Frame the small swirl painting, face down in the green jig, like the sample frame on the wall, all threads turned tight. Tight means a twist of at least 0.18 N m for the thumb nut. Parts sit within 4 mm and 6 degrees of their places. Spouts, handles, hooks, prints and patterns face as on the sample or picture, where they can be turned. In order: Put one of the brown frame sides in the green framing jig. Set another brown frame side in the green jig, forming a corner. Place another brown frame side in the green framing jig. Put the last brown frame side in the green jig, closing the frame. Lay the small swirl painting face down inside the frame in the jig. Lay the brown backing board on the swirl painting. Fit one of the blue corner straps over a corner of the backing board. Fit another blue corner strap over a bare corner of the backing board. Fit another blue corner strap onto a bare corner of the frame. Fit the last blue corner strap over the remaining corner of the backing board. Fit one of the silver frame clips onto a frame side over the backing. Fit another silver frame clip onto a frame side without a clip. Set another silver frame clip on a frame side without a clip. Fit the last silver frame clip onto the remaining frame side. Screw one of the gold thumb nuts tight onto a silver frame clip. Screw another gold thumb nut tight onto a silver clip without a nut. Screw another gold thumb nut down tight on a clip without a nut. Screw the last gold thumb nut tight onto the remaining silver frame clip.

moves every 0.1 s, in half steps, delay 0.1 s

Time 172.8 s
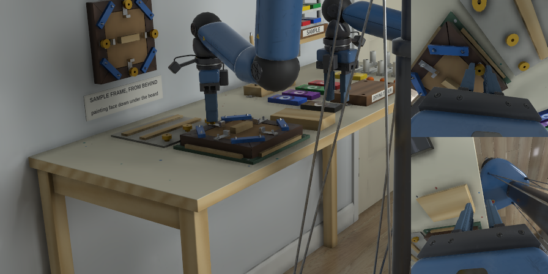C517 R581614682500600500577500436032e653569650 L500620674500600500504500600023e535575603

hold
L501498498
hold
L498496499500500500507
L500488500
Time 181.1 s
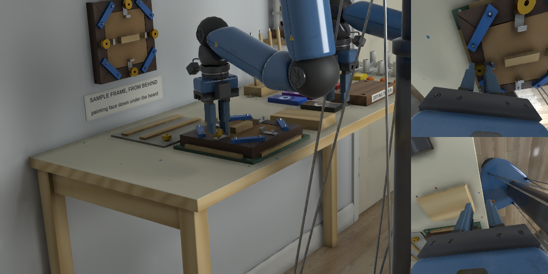C517 R581614682500600500577500436032e653569650 L503619641500600500591500542023e551574579

L500506500498586499500
L500506500498608499500
L500506500500618500500
L500506500500620500500
L500506500500620500500
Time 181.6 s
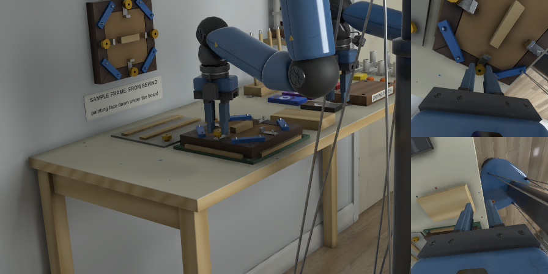C517 R581614681500600500577500436032e653569650 L503619641500600500588500453023e551574579

L500504500500618500500
L500504500500618500500
L500504500500620500500
L500504500500620500500
L500504500500618500500
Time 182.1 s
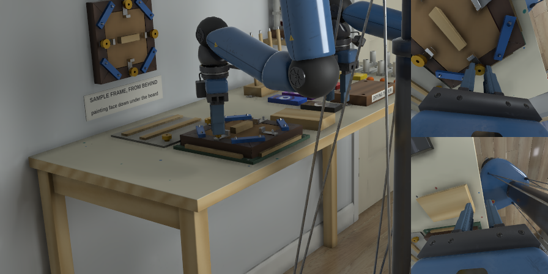C517 R581614682500600500577500436032e653569650 L503619642500600500496500400023e551574579

L500504500500620500500
L500502500499620502500
L500502500499620502500
L500502500500620500500
L500502500500618500500
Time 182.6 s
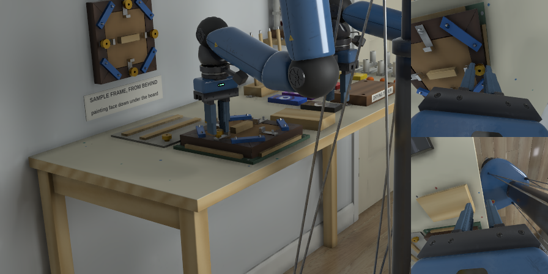C517 R581614682500600500577500436032e653569650 L503619642500600500408500460023e551574579

L500502500500618500500
L500500500500618500500
L500500500500618500500
L500500500500618500500
L500500500500618500500
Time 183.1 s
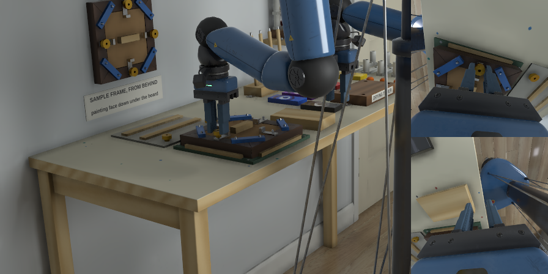C517 R581614682500600500577500436032e653569650 L503619642500600500424500565023e551574579

L500500500500618500500
L500500500502618501500
L500500500502618501500
L500500500500614500500
L500500500500596500500
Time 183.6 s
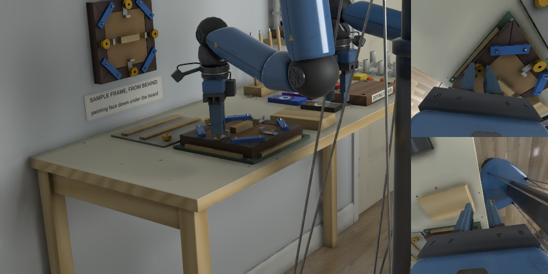C517 R581614682500600500577500436032e653569650 L503619642500600500526500597023e551574579

L500500500500572500510
L500500500500542500508
L500500500500518500500
hold
hold
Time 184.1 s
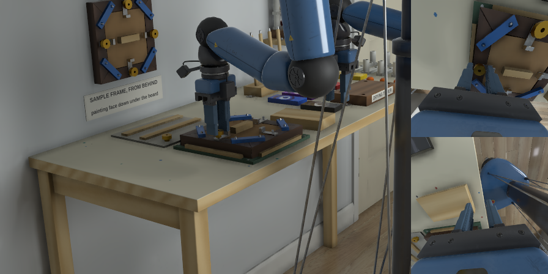C517 R581614682500600500577500436032e653569650 L503619642500600500567500575031e551574579

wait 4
L498502499
hold
hold
hold
L500496500500464500500
L500492500500424500500
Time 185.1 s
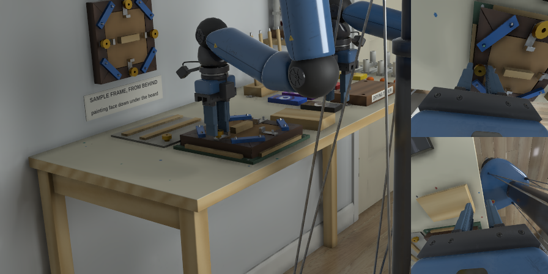C517 R581614682500600500577500436032e653569650 L503620641500600500566500575031e551574579

L500494500500402500500
L500498500500390500500
L500500500500384500500
L500500500500382500500
L501500498500382500500
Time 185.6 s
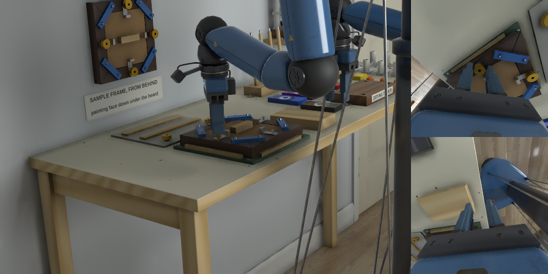C517 R581614682500600500577500436032e653569650 L503619641500600500481500598031e551574579

L500498500500382500500
L500498500500382500500
L500500500500382500500
L500500500500382500500
L500500500500382500500
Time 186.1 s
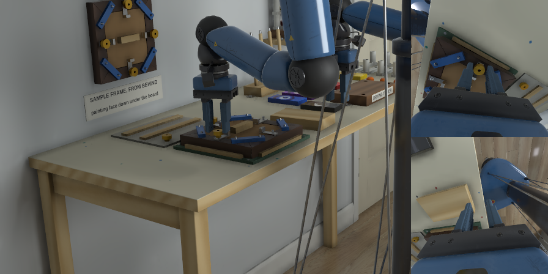C517 R581614682500600500577500436032e653569650 L503619641500600500403500525031e551574579

L500500500500382500500
L500500500500384500500
L500500500500384500500
L500500500500382500500
L500498500500382500500
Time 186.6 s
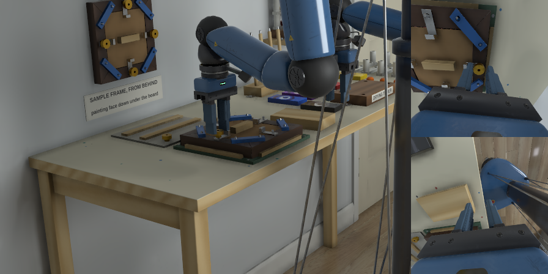C517 R581614682500600500577500436032e653569650 L503619641500600500435500424031e551574579

L500498500500382500500
L500500500500382500500
L500502500500384500500
L500504500502396501500
L500504500502414501483
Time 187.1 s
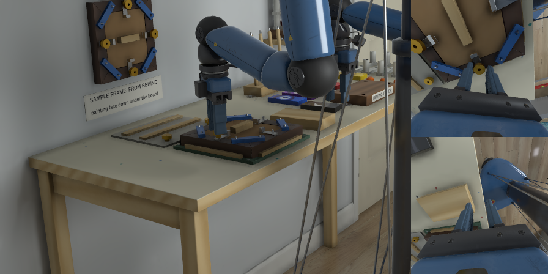C517 R581614682500600500577500436032e653569650 L503619641500600499540499408031e550574579

L501502498500446500500
L500500500500484500500
L500500500500532500500
L500500500500572500500
L500500500500596500500
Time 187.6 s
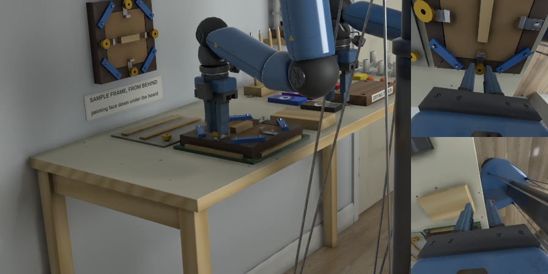C517 R581614682500600500577500436032e653569650 L503619641500600500566500425023e551574579

L500500500500610500500
L500500500500616500500
L501500498500618500500
L501500498500618500500
L501500498500618500500
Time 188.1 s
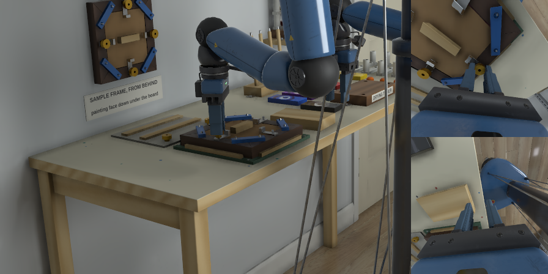C517 R581614682500600500577500436032e653569650 L503619641500600500471500404023e551574579

L501500498500618500500
L501500498500618500500
L501500498499618502500
L498500499499618502500
L498500499499618502500
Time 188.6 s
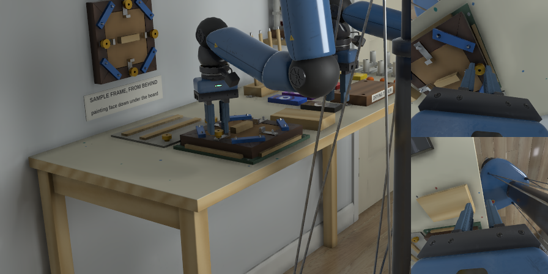C517 R581614682500600500577500436032e653569650 L503619642500600500401500485023e551574579

L498500499499618502500
L498500499499618502500
L498500499500618500500
L498500499500618500500
L497500500499618502500
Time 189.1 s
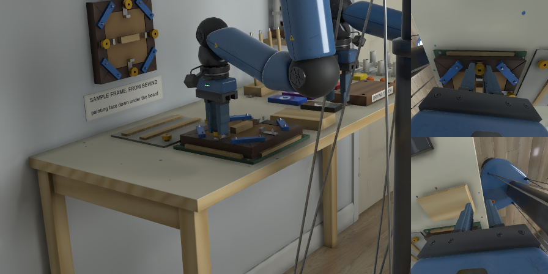C517 R581614682500600500577500436032e653569650 L503619641501600500444500583023e551574579

L497500500499618502500
L497500500500614500500
L497500500500604500500
L497500500500588500510
L497500500502554501508
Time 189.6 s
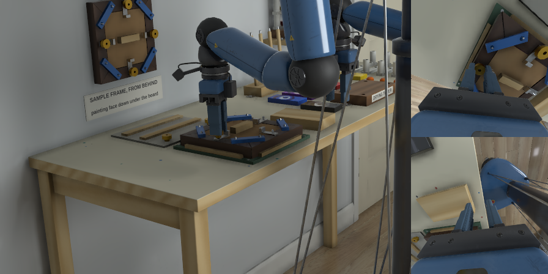C517 R581614682500600500577500436032e653569650 L503619641500600500546500589023e551574579

L499500502502522501500
hold
hold
L500500500
hold
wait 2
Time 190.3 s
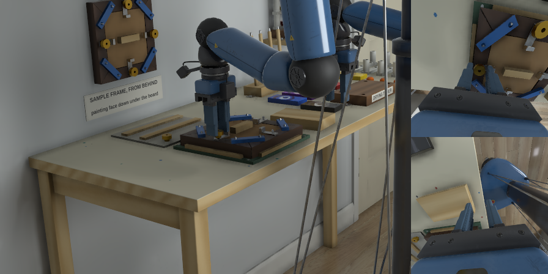C517 R581614682500600500577500436032e653569650 L503620641500600500566500575031e551574579

L500496500500464500500
L500492500500424500500
L500494500500402500500
L500498500500390500500
L500500500500384500500
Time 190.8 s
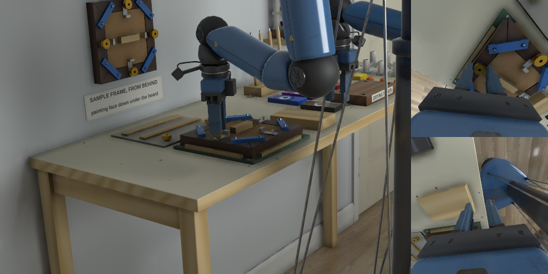C517 R581614682500600500577500436032e653569650 L503619641500600500514500599031e551574579

L500500500500382500500
L500500500500382500500
L500498500500382500500
L500498500500382500500
L500500500501382498500
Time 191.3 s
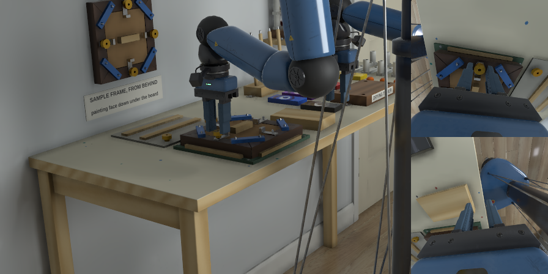C517 R581614682500600500577500436032e653569650 L503618641500600500417500556031e551574579

L500500500501382498500
L500500500500382500500
L500500500500382500500
L500500500500382500500
L500500500500384500500
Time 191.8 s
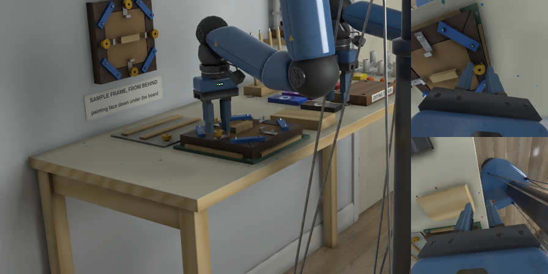C517 R581614682500600500577500436032e653569650 L503619641500600500414500449031e551574579

L500500500500384500500
L500498500500382500500
L500498500500382500500
L500500500501382498500
L500502500501384498500
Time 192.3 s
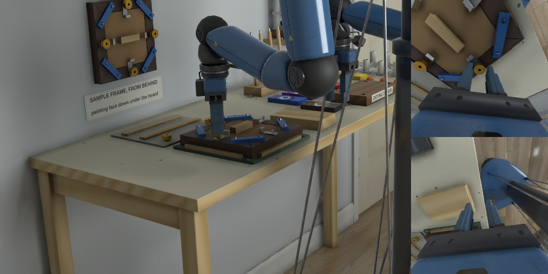C517 R581614682500600500577500436032e653569650 L503618641500600500508500400031e551574579

L500504500500396500500
L500504500500414500483
L500502500500446500500
L500500500500484500500
L500500500500532500500
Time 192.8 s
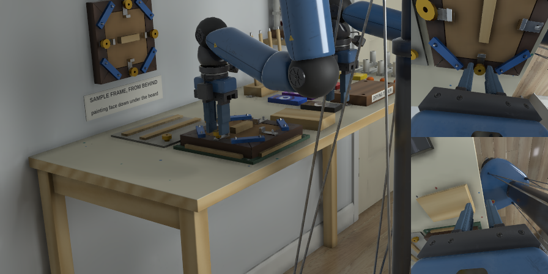C517 R581614682500600500577500436032e653569650 L503619641500600500574500433024e551574579

L500500500500572500500
L500500500500598500500
L500500500500610500500
L500500500500616500500
L500500500500618500500
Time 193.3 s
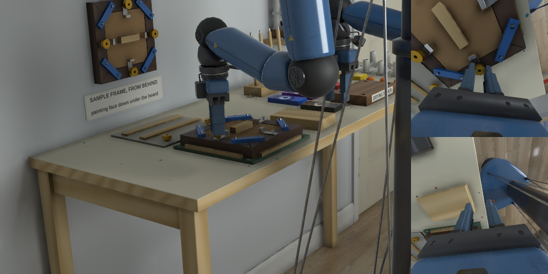C517 R581614682500600500577500436032e653569650 L503619641500600500504500400023e551574579

L500500500500618500500
L500500500500618500500
L500500500500618500500
L500500500500618500500
L500500500500618500500
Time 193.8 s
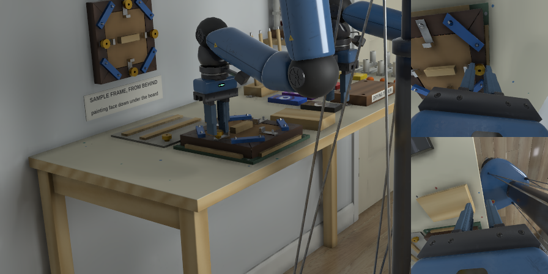C517 R581614682500600500577500436032e653569650 L503619641500600500412500453023e551574579

L500500500500618500500
L500500500500618500500
L500500500500618500500
L500500500500618500500
L500500500500618500500
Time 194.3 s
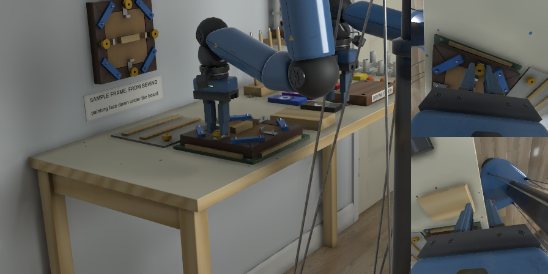C517 R581614682500600500577500436032e653569650 L503619641500600500420500560023e551574579

L500500500500616500500
L500500500500618500500
L500500500500618500500
L500500500500616500500
L500500500500604500500
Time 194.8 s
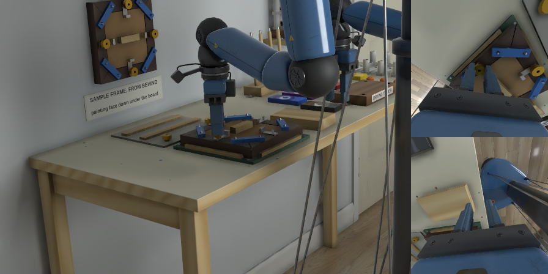C517 R581614682500600500577500436032e653569650 L503619641500600500518500598023e551574579

L500500500500588500510
L500500500500554500508
L500500500500522500500
hold
hold
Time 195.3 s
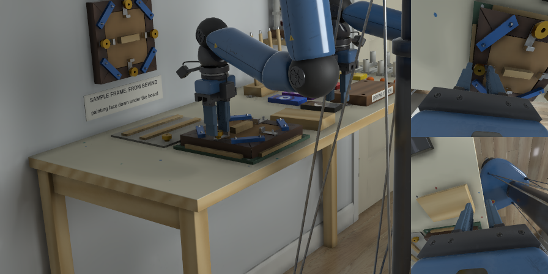C517 R581614682500600500577500436032e653569650 L503620641500600500567500574033e551574579

hold
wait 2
L500496500500462500500
L500492500500424500500
L500494500500402500500
L500498500500390500500
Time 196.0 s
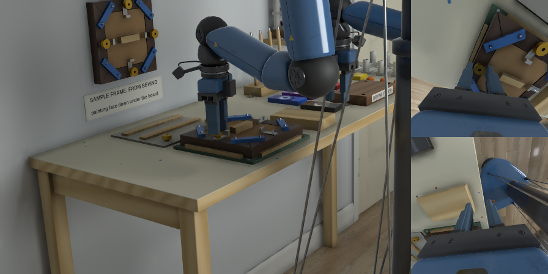C517 R581614682500600500577500436032e653569650 L503619641500600500534500594031e551574579

L500500500500384500500
L500500500500382500500
L500500500500382500500
L500500500500382500500
L500500500500382500500
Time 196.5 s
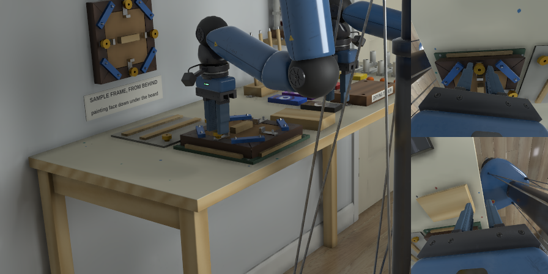C517 R581614682500600500577500436032e653569650 L503619641500600500432500573031e551574579

L500500500500382500500
L500498500500382500500
L500498500500382500500
L500500500500382500500
L500500500501382498500
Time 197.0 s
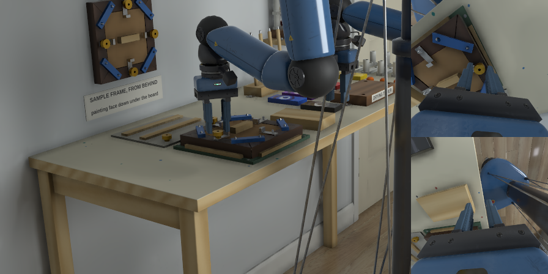C517 R581614682500600500577500436032e653569650 L503619641500600500405500470031e551574579

L500500500501384498500
L501500498500384500500
L501500498500382500500
L500500500500382500500
L500500500500382500500
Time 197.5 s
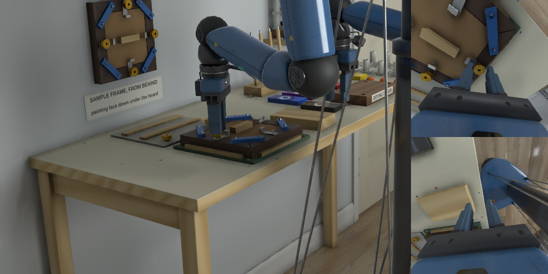C517 R581614682500600500577500436032e653569650 L503619641500600500486500401031e551574579

L500500500500384500500
L500502500500396500500
L500504500500414500483
L500502500500448500500
hold
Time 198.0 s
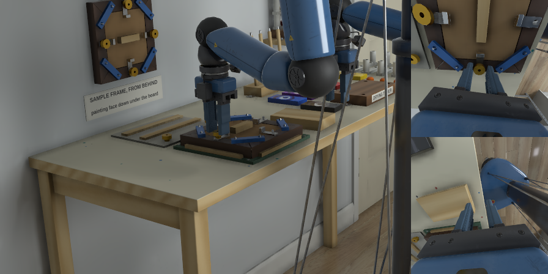C517 R581614682500600500577500436032e653569650 L503619641500600500571500430031e551574579

L500500500500518500500
L500500500500548500500
L500500500500578500500
L500500500500600500500
L500500500500610500500
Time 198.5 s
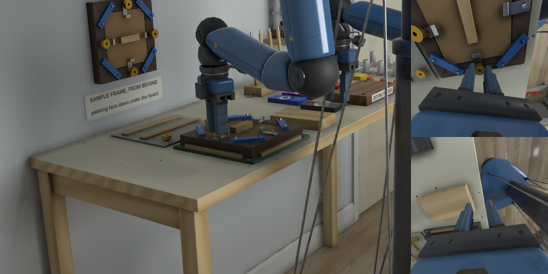C517 R581614682500600500577500436032e653569650 L503619641500600500538500407023e551574579

L500500500500612500500
L500500500500612500500
L500500500500612500500
L500500500500612500500
L500500500500612500500
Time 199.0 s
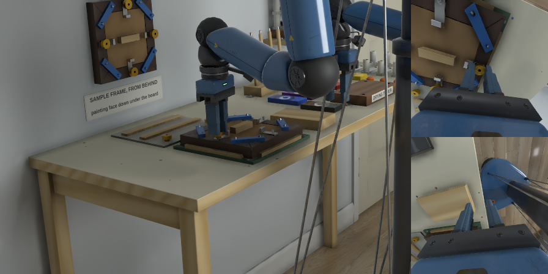C517 R581614682500600500577500436032e653569650 L503619641500600500437500422023e551574579

L500500500500612500500
L500500500500612500500
L500500500500612500500
L500500500500612500500
L500500500500614500500
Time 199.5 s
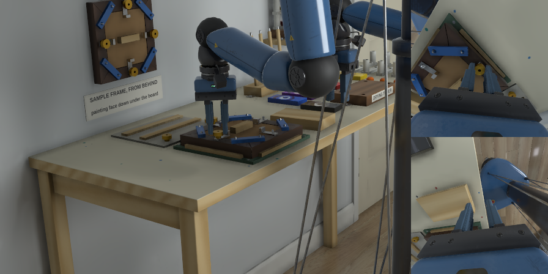C517 R581614682500600500577500436032e653569650 L503619641500600500401500517023e551574579

L500500500500612500500
L500500500500612500500
L500500500500608500500
L500500500500588500500
L500500500500564500500
